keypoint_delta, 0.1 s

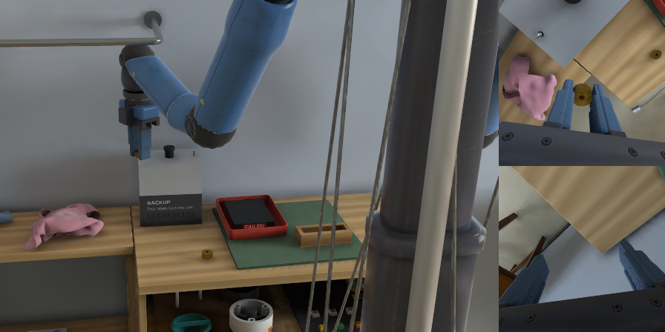R 461 608 1729, 0 99 11, -93 -4 37, 94. L -241 601 1582, 0 100 -1, 68 -1 -73, 24. Base. Camera 813, 1 37 93, 100 -3 0

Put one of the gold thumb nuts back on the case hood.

R500500500 L492499549492501511507501491 B500500500
